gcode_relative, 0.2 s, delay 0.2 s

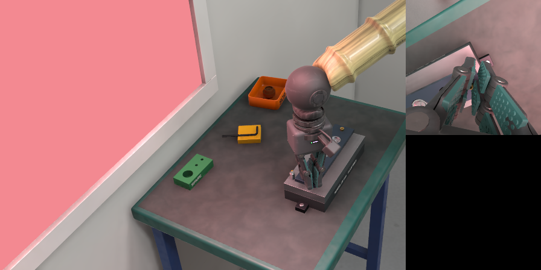R 669 98 889, -1 0 -100, 53 85 -1, 8. Camera 120 808 1746, 61 -49 -62, -69 -71 -13

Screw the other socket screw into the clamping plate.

G91 G1 X1.4 Y0.7 Z-0.1 A0.0 B0.3 C-3.4 S22.6
